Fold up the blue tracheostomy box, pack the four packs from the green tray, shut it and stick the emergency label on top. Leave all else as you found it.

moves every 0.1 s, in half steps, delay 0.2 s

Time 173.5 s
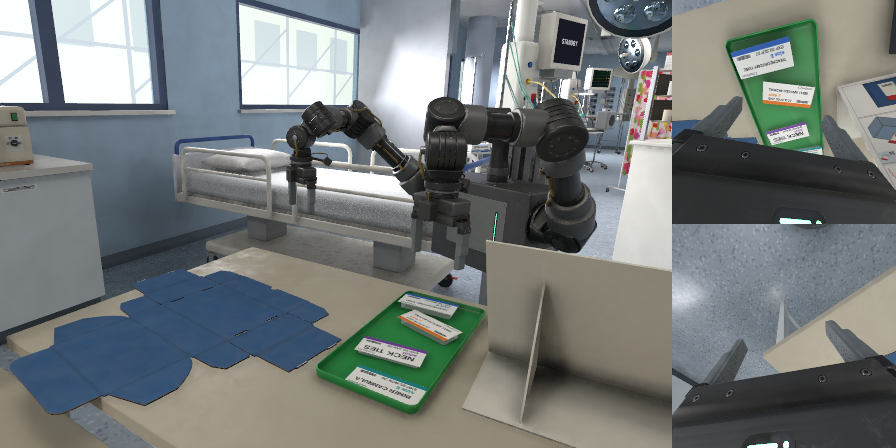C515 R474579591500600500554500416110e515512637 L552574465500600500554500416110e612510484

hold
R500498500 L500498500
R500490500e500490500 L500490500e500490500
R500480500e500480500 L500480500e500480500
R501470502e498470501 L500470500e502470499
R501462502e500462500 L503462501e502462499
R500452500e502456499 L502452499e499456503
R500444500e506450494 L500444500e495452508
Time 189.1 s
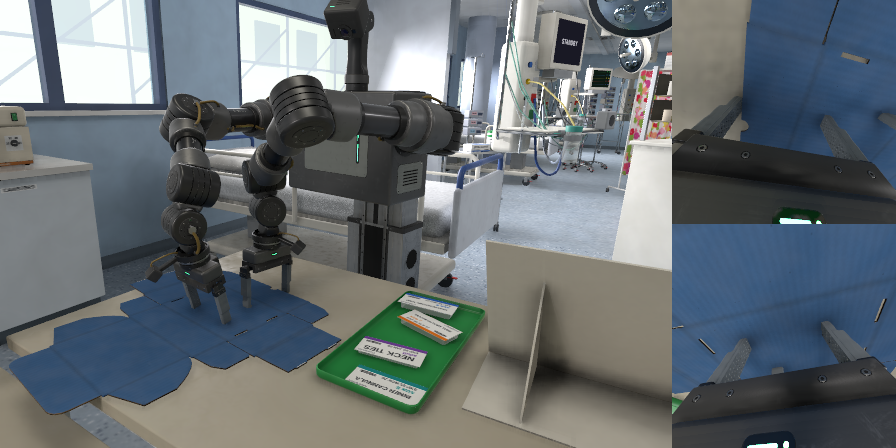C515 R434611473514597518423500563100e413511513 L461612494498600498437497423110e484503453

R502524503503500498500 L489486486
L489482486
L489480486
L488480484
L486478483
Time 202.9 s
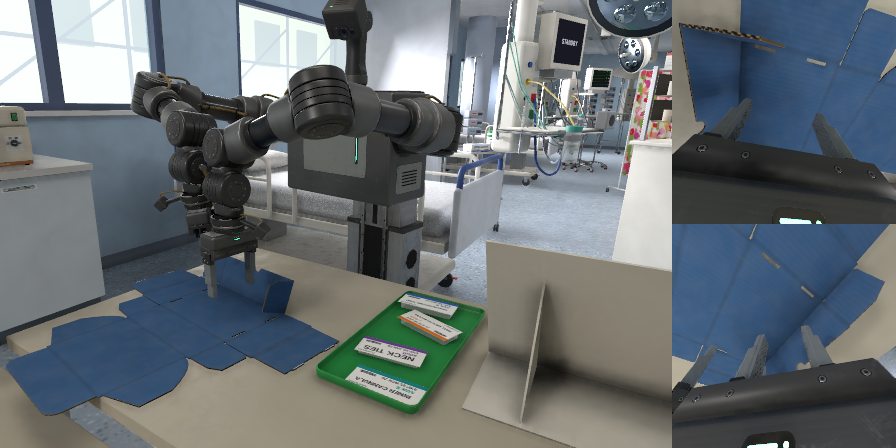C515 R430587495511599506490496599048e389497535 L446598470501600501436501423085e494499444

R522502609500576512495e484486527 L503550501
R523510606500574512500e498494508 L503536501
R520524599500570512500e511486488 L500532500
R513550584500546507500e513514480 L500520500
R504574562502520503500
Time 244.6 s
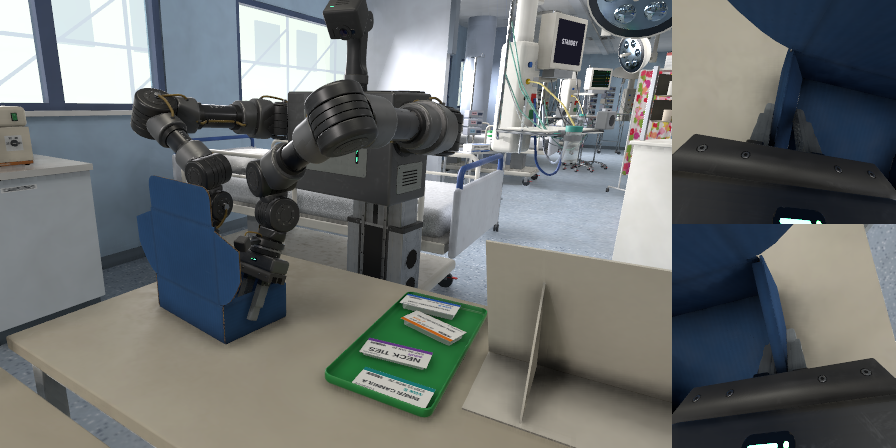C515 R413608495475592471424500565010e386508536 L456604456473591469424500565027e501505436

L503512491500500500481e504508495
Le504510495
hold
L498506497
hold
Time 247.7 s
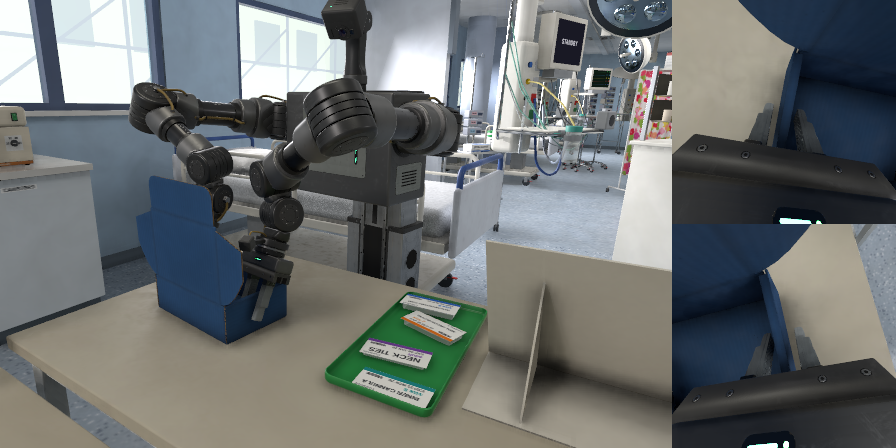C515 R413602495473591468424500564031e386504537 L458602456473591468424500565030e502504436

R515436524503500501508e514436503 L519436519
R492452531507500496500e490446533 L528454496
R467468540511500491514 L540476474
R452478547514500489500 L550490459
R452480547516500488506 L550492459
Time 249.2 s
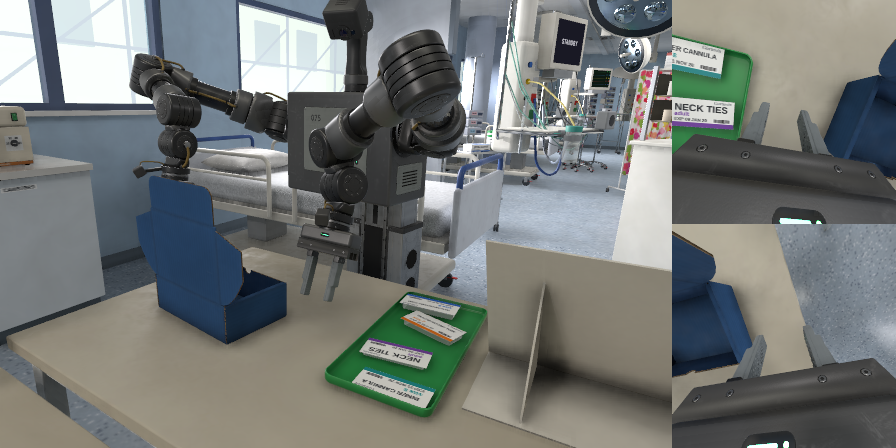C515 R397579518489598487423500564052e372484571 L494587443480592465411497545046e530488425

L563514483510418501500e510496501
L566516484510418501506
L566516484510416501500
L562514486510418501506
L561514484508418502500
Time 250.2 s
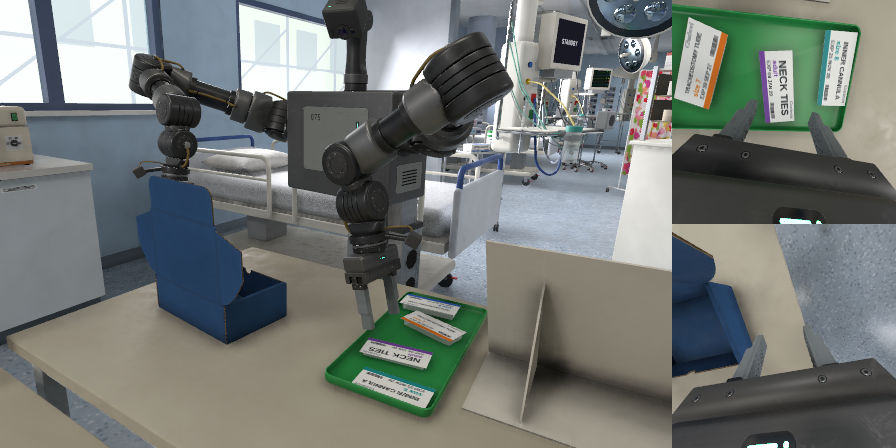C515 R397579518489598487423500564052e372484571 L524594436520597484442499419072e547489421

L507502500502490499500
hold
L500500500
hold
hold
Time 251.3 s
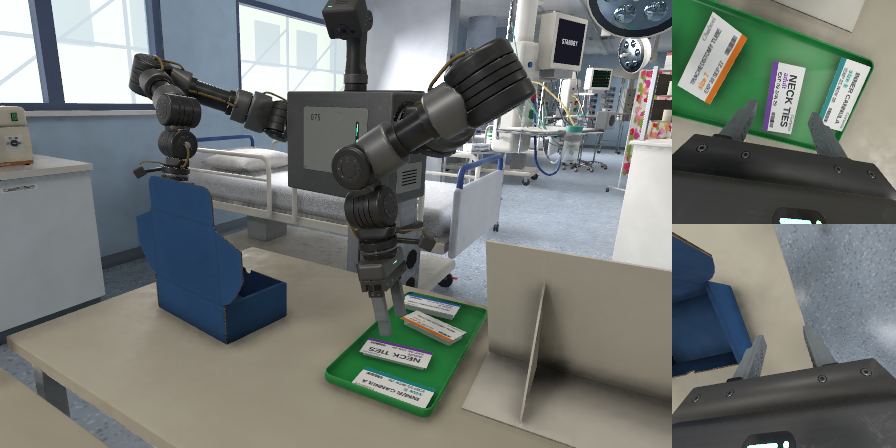C515 R397579519489598487423500564052e372484571 L528595435522597490457501410072e555491420

hold
L504518500498498497497
L511534498497498495500
L513544499496498493500
L512542497497496495500
L509538499498498497500
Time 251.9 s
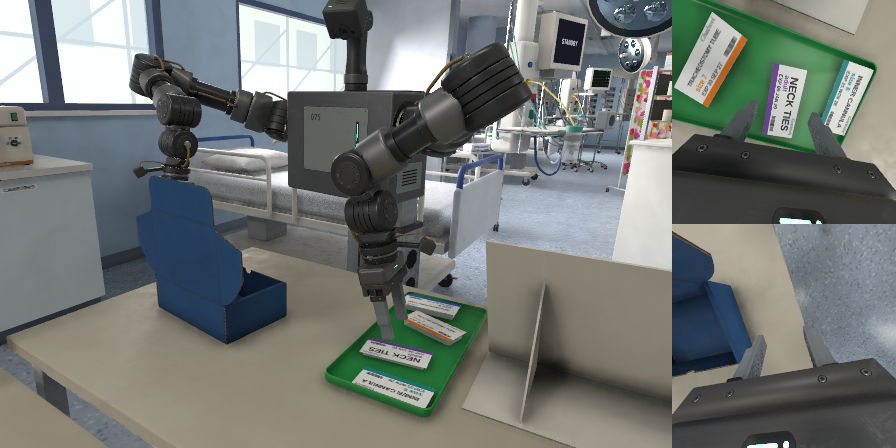C515 R397579519489598487423500564052e372484571 L529598435524596489458500409069e553493419

L504532500
L500530500
L500528500
L500520500500500500500
hold
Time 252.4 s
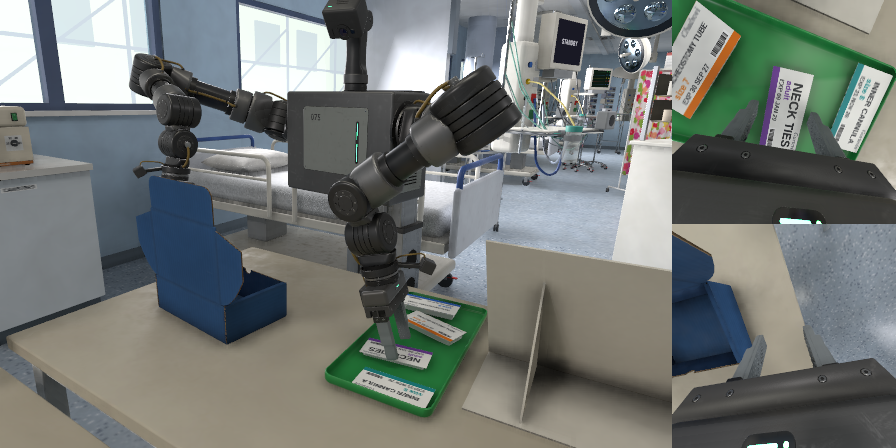C515 R397579519489598487423500564052e372484571 L531607434527596488459500409069e550501418

hold
L499498503500500500471
hold
L500500500
hold
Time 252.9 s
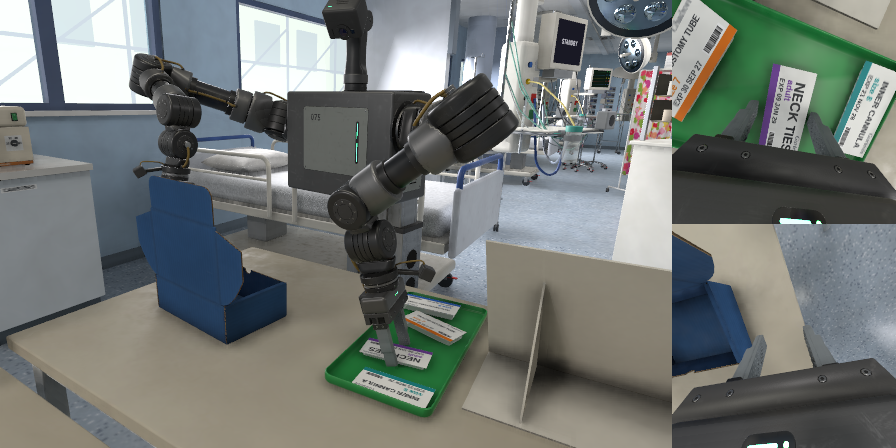C515 R397579519489598487423500564052e372484571 L531610434527596488459500409069e549503418

hold
hold
L500498500
L500488500
L500472500
L500444500
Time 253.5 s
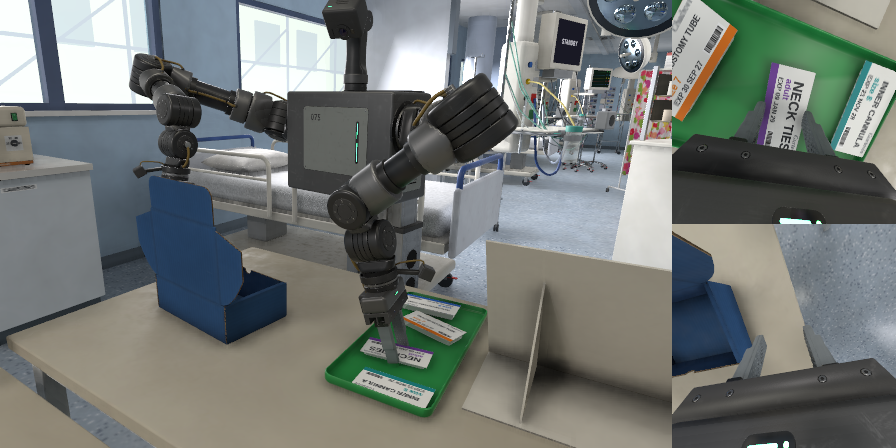C515 R397579519489598487423500564052e372484571 L531610434527596488459500409051e549503418

L500426500
L500442500
hold
hold
hold
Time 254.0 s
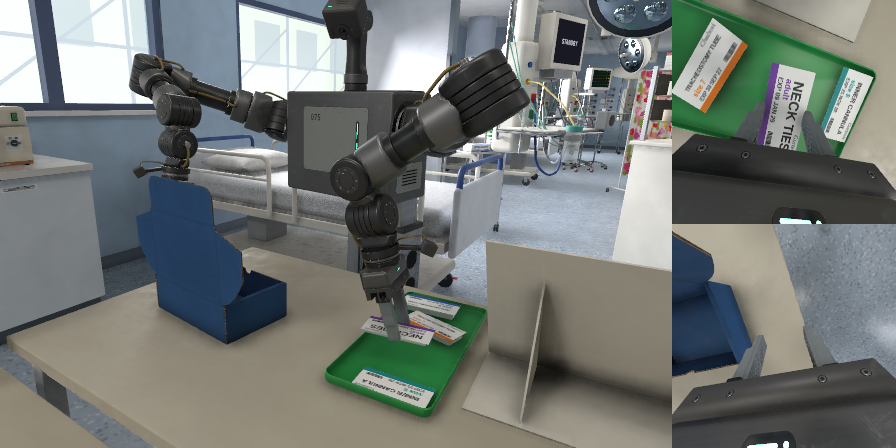C515 R397579519489598487423500564052e372484571 L531598434526596488459500409051e553494419

L500500500
L494496502500504500500
L463490505500530500500
L425482510500560500500
L403478512500578500500
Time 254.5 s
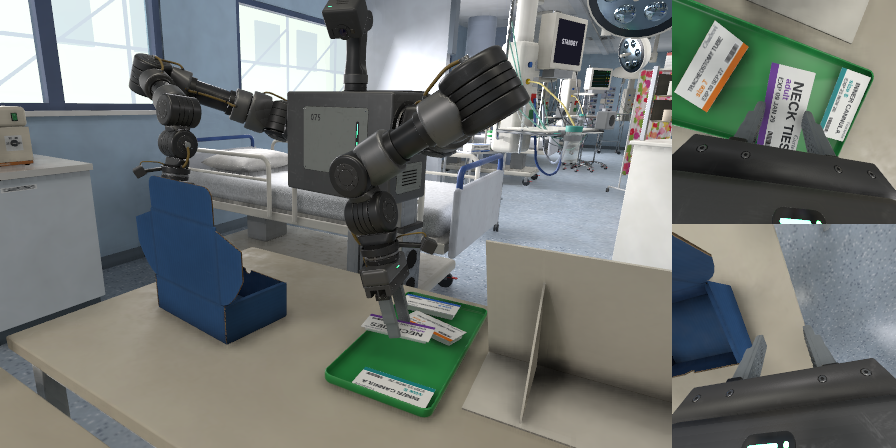C515 R397579519489598487423500564052e372484571 L531597434527596488458500409051e553493419

L397476514500582500500e419474521
L400476512500580500500e431472523
L402476513501582502500e441476523
L403476515501582502500
L404478517501580502500
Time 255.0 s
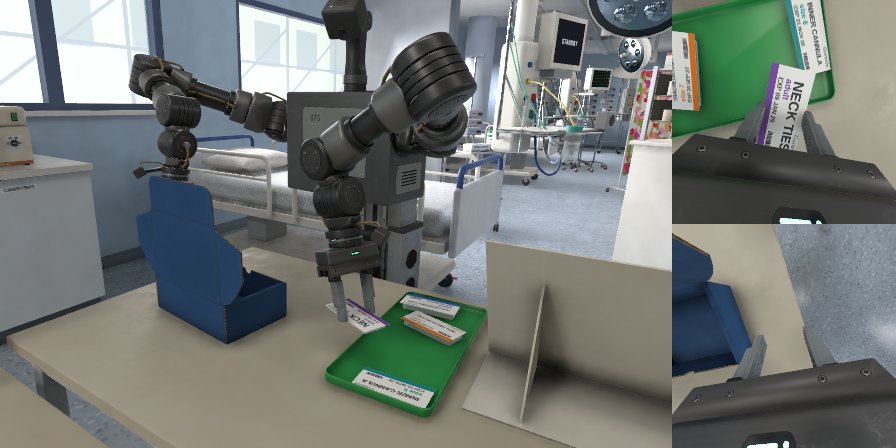C515 R397579519489598487423500564052e372484571 L509592437516596475414501450051e534488424

L401480523501580502500
L402482529500582500500
L406486539498582501500e463494517
L409490547499580503500e462494519
L413492553501566502500
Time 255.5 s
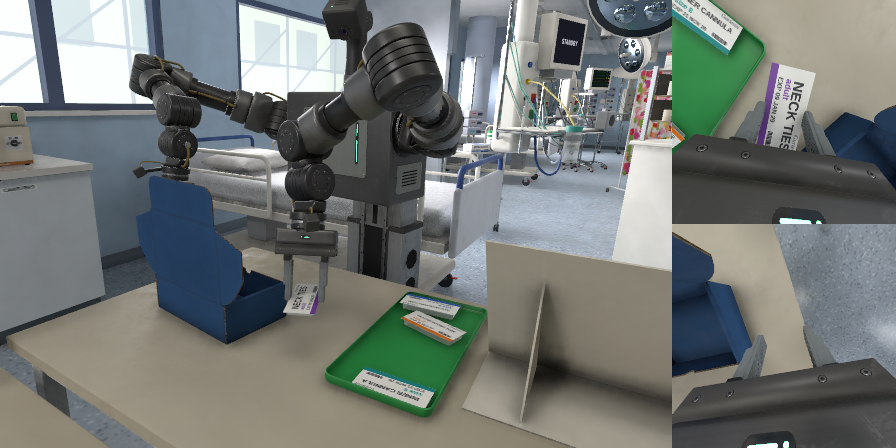C515 R397579519489598487423500564052e372484571 L485587442496596472402501517051e523485428

L415494557501548502500
L418496562500526500500
L419498566
L421498565500502500500
L421498565
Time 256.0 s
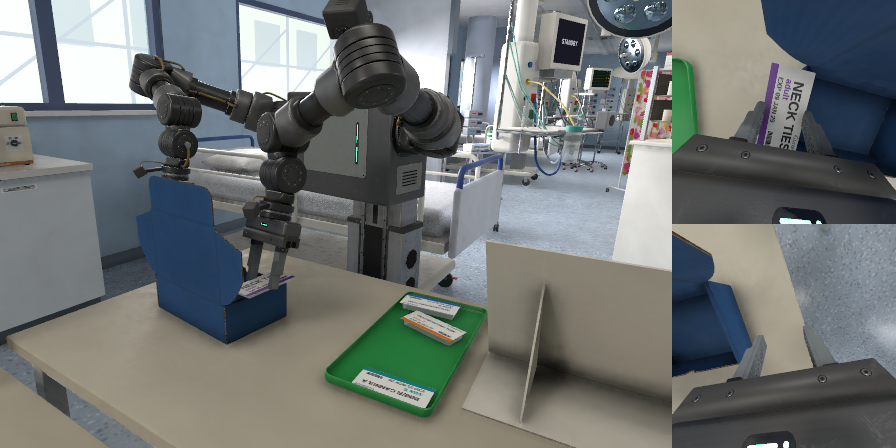C515 R397579519488598487423500564052e372484571 L463585455482596477422500562051e510485435

L421500565e427504564
L421502565e429506567
L422510564e433514566
L426522562e436526567
L441548549
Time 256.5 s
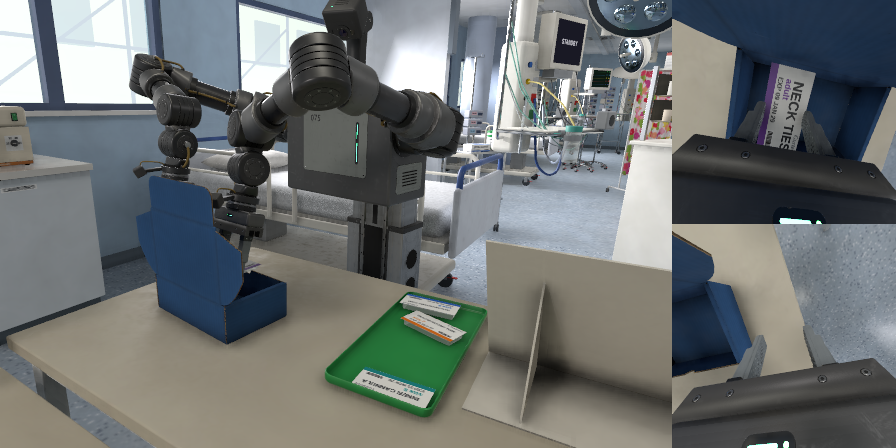C515 R397579519488598487423500564052e372484571 L443585471482596477422501563051e491486450

L456572535
L478590517
L492594505e486592500
L502574499e496580491
L504548500e502548492
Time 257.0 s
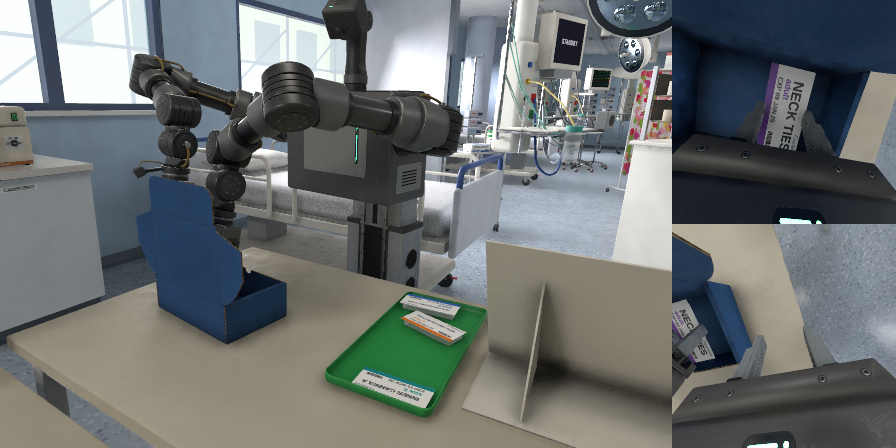C515 R397579519489598487423500564052e372484571 L429598483483596477422501563051e478499463

L503524498
L502512499500500500514
L500504500500500500512
L500502500
hold
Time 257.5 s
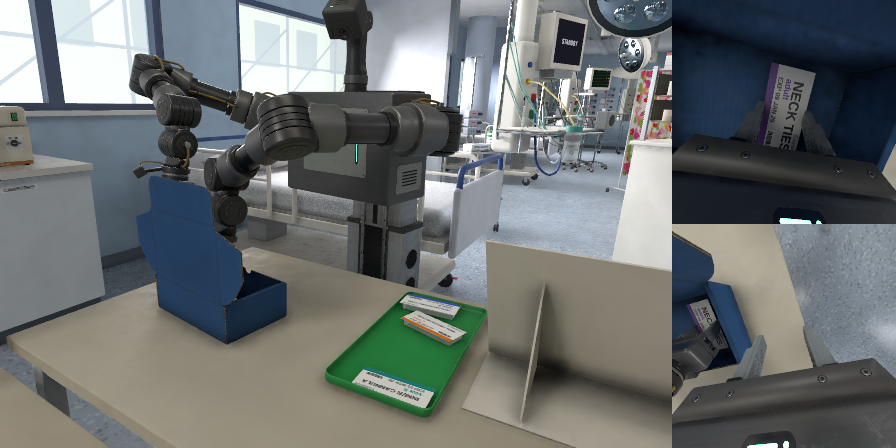C515 R397579519489598487423500564052e372484571 L430610482482596477422500563053e477510462

L500492500
L502450499
L506404494
L525388479
L547402463
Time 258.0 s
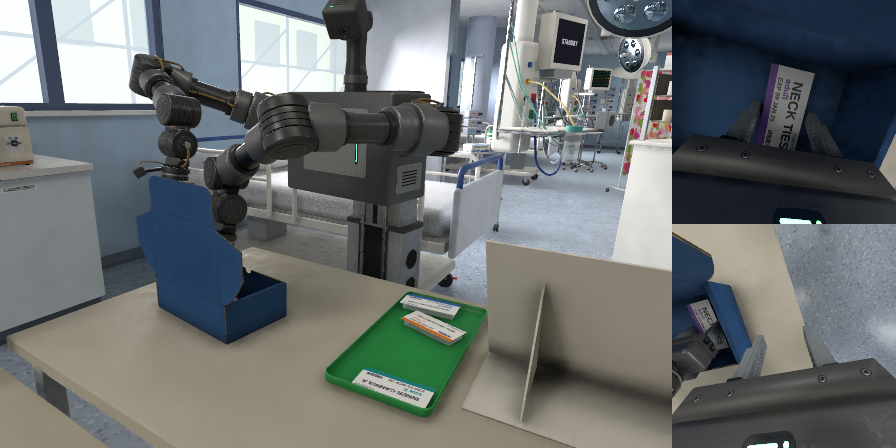C515 R397579519489598487423500564052e372484572 L430607482482596478422500563063e478508462

L574434441e567438434
L590466426e579456423
L601490416
L602500418500498500500
L602502418500488500500
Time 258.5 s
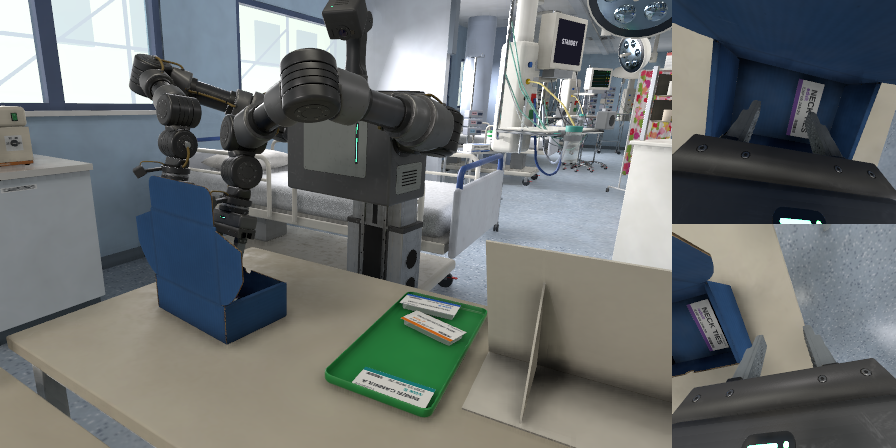C515 R397579519489598487423500564052e372484572 L442587472482596477422500563063e491491449

L603504420502474499500
L601506421502452499500
L601506421502434499500e576498459
L601508421502424499500e569490470
L601510424502422499500e568480476
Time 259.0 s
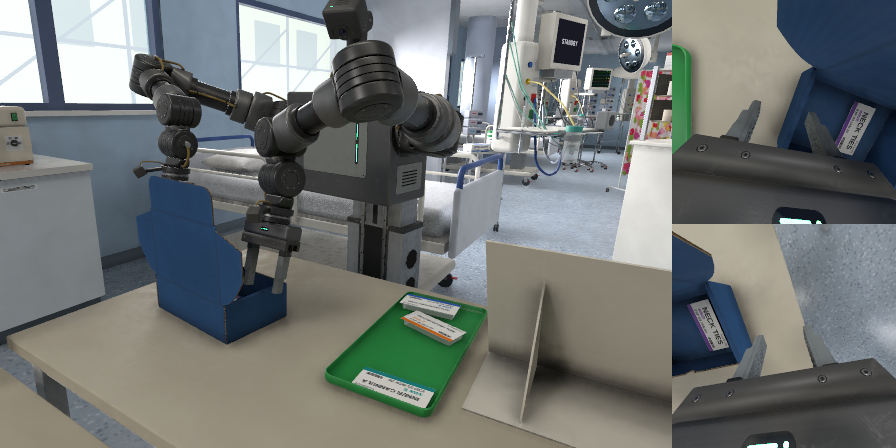C515 R397579519489598487423500564052e372484572 L468587452485596475413499549063e514491431

L602514425502422499500e570488476
L603514424502422499500e580500473
L603516424502422499500e587512473
L603514424503422501497e592514477
L602514425503422501500
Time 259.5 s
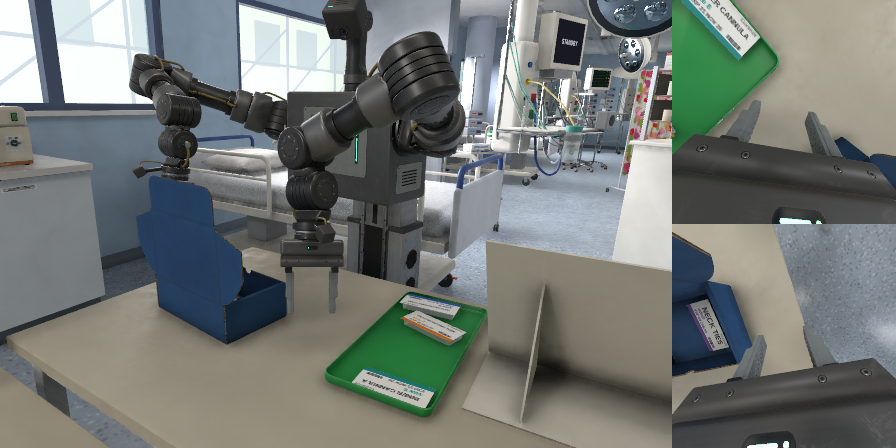C515 R397579519489598487423500564052e372484571 L493590432503596473401499484063e533489424

L600514426503422501500
L598516430502426499500
L589514436502434499500
L560508457502456499500
L533504477500476500500
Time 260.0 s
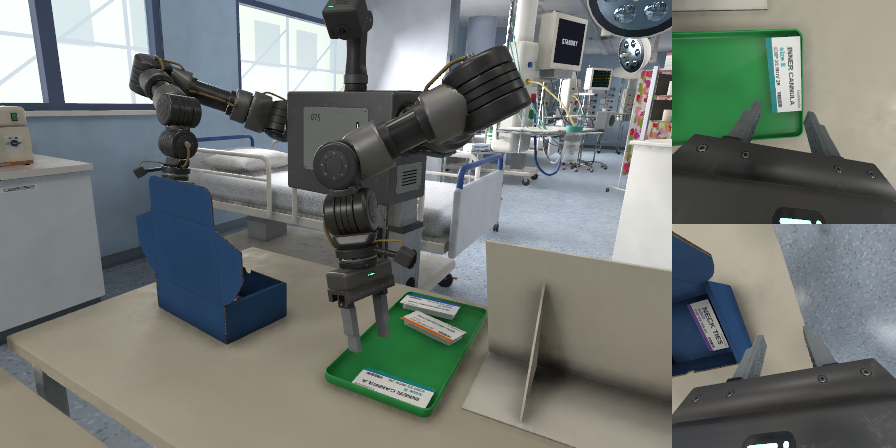C515 R397579519489598487423500564052e372484571 L519594414518597484433500425060e556494419

L510500494499492498500
hold
hold
L500500500500500500500
Le498494501
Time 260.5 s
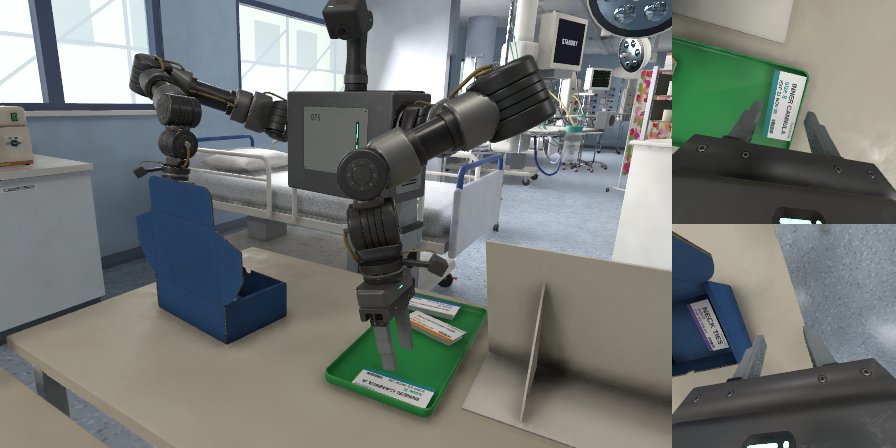C515 R397579519489598487423500564052e372484571 L527595407522597488451500413060e563496419

hold
hold
hold
L497520499500500500462
L497540499
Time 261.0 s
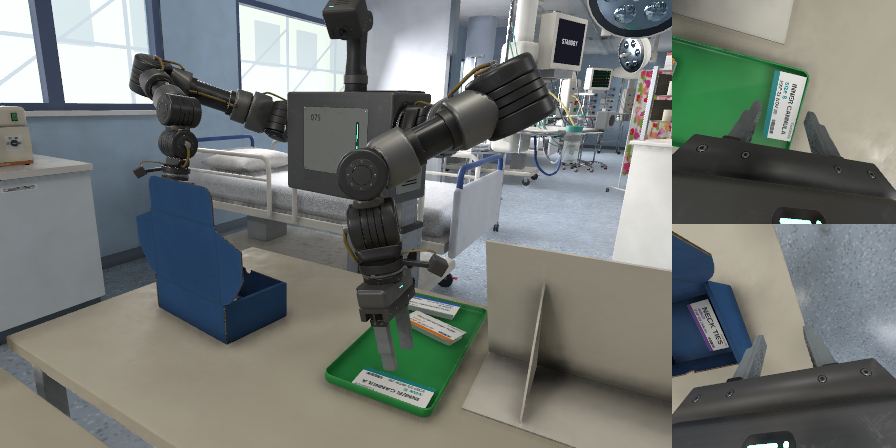C515 R397579519489598487423500564052e372484571 L527595407522597489451501413060e562495419

L497554502
L496552500
L497544502
L500534500
L501520502
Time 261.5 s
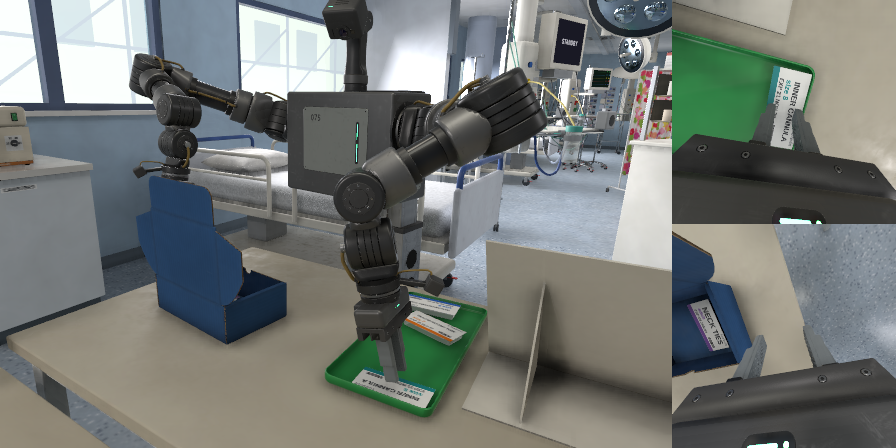C515 R397579519489598487423500564052e372484571 L526604408522597489451501413022e559501418

L500510500
hold
hold
L501508502
L504506507
L515506524
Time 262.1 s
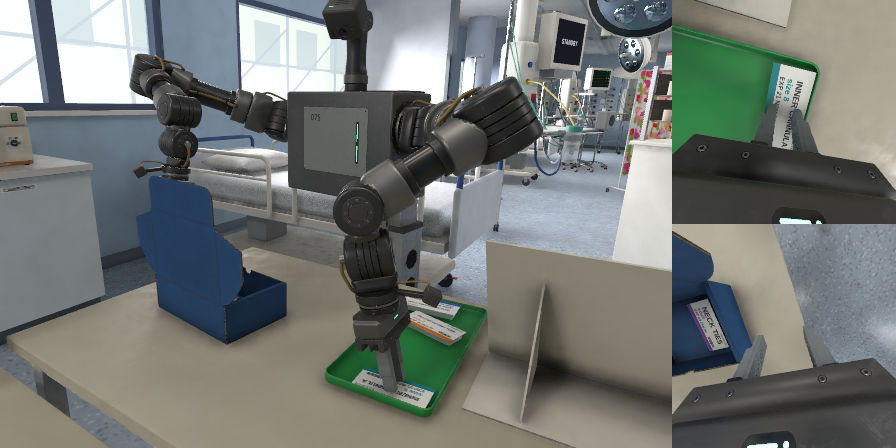C515 R397579519489598487423500564052e372484571 L526608408522597488451500413022e559504418

L524502541
L523490535
L512472516500500500540
L503452498500498500540
L501446494502500499540
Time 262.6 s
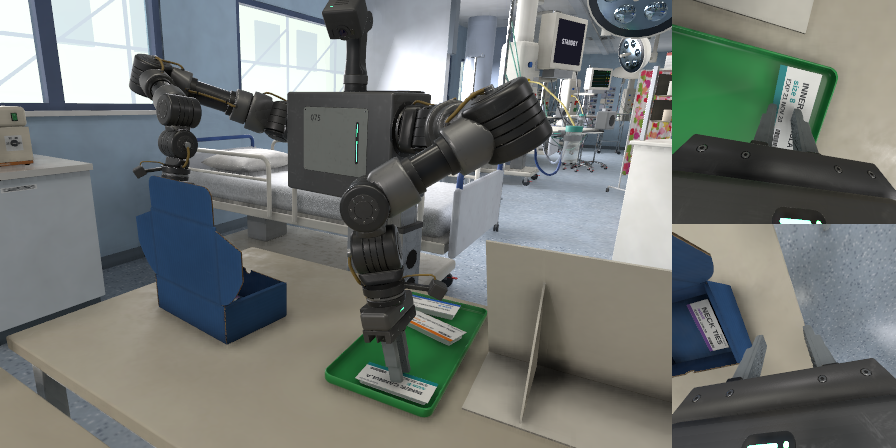C515 R397579519489598487423500564052e372484571 L529607413521597488451500413022e562504418

L501458494502500499540
L502476496
hold
hold
hold
